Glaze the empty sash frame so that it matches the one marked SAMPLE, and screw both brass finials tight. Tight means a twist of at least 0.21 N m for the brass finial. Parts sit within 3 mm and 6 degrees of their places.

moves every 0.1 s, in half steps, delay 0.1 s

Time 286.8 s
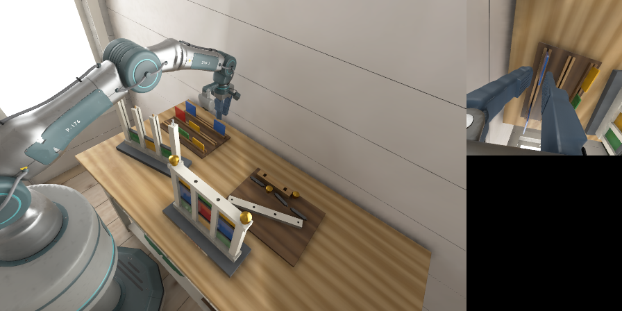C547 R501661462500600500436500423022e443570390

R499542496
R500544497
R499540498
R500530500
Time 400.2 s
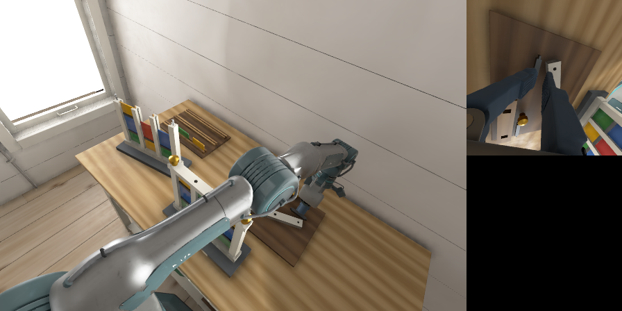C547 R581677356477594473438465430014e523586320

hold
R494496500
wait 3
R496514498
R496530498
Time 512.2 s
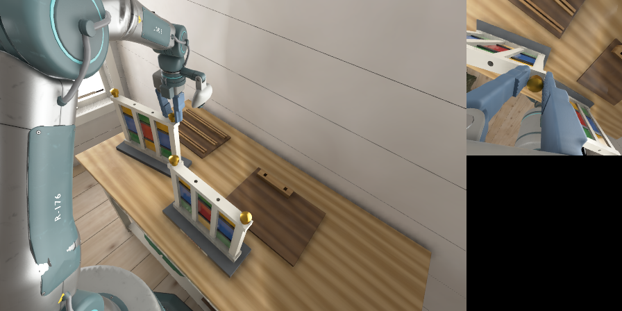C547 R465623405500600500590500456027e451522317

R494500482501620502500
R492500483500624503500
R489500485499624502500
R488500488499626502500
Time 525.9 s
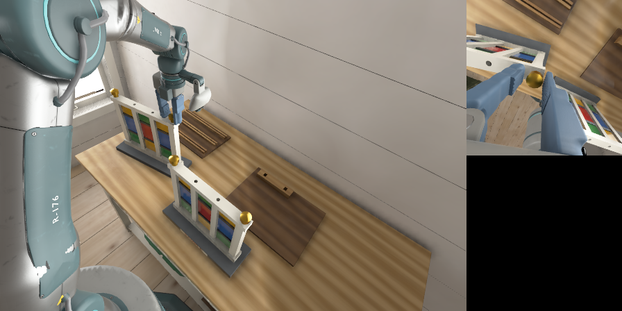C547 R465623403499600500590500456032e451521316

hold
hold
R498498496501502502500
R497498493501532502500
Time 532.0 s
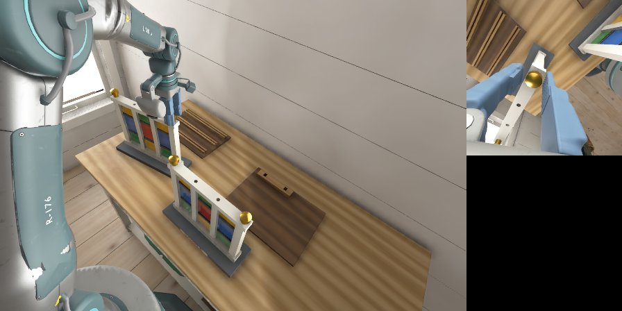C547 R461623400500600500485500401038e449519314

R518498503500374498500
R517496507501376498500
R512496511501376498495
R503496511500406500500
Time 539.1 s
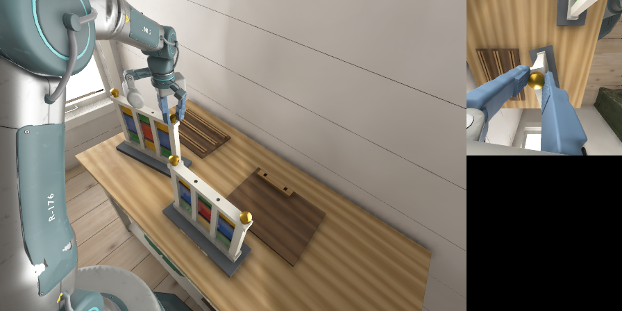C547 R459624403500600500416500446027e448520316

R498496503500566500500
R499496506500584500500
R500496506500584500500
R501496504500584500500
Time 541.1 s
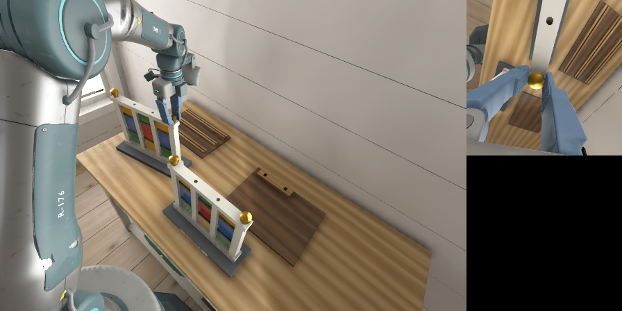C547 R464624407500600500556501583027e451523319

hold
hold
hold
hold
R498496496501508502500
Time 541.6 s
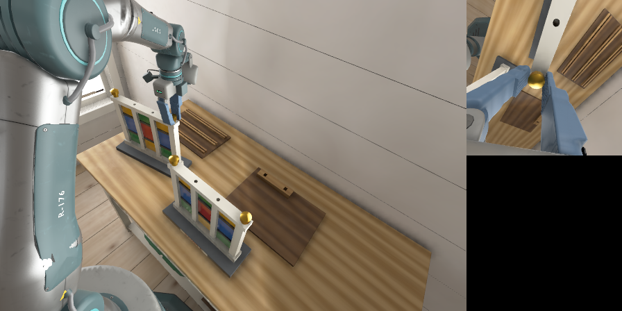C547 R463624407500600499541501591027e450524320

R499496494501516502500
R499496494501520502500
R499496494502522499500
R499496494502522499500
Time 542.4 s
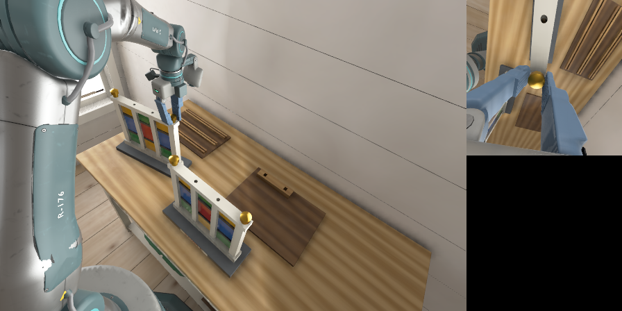C547 R464624407500600500559500581027e450523319

hold
hold
R500496497500500500500
hold
hold
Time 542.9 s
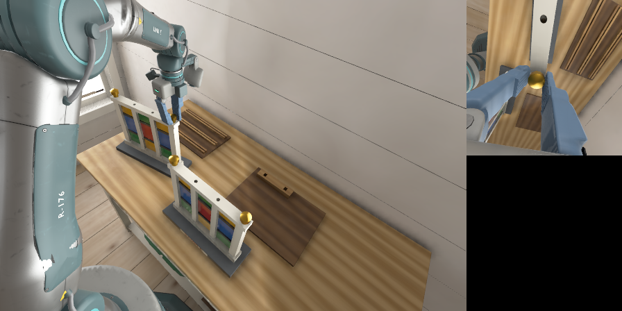C547 R464624407499600499559501581027e451523319

hold
R500498497
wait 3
R500498497500500500513
hold
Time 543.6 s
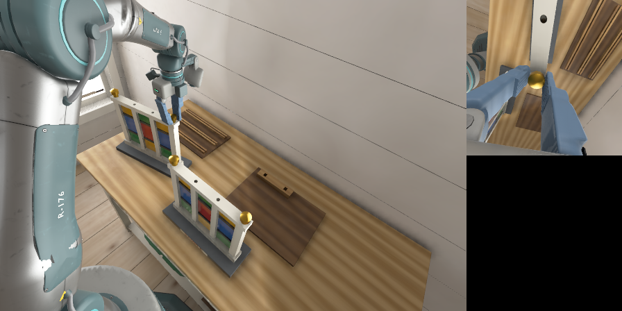C547 R464624407499600499559501581027e451523320

hold
hold
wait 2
R502478499502502499500
R500456497
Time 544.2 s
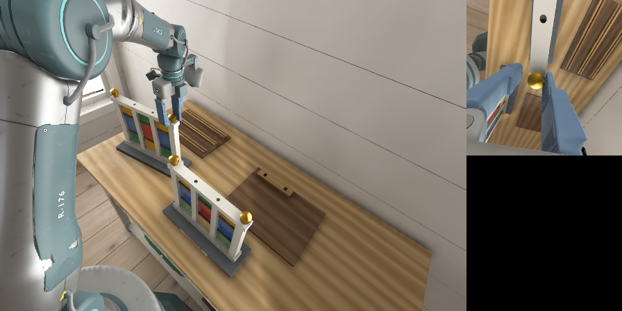C547 R464624407500600499559501581040e451523320

R497430480
R495422456500500500520
R489432421
R486458398
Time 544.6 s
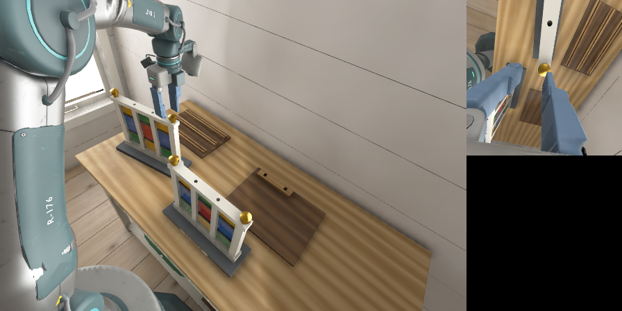C547 R463611402500600500560500580044e450519313

R488476407
R491484434
R496492468
hold
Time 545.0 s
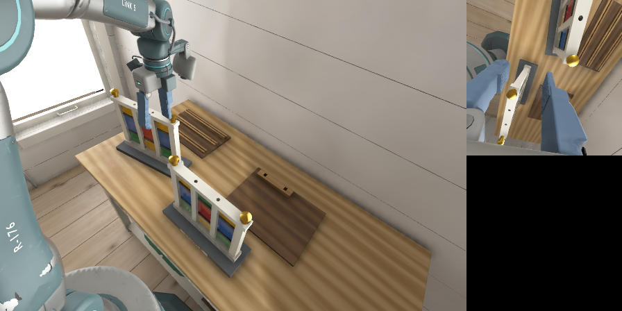C547 R461606386500600501560499580060e447511297

hold
R500498497
R499498496
hold
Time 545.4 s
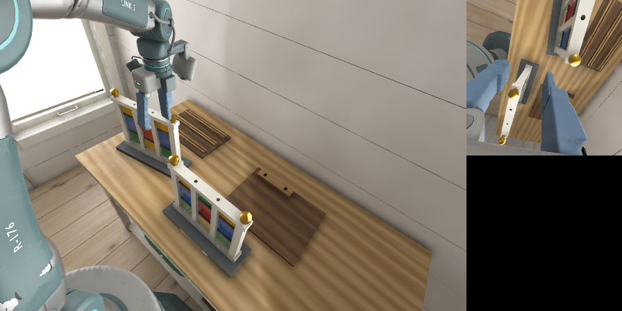C547 R461606386500600500560500580060e447511296

hold
hold
hold
hold
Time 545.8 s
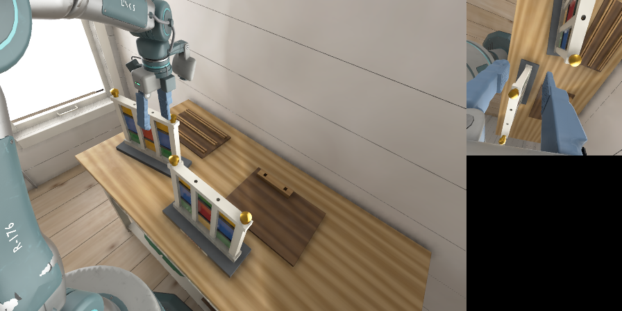C547 R460606385500600500560500580060e447511296

hold
hold
hold
hold
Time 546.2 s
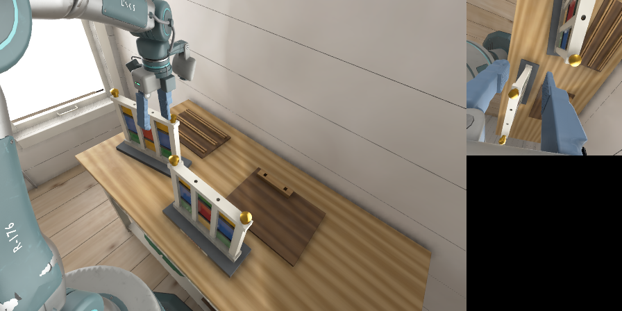C547 R460606385500600500560500580060e447511296

done
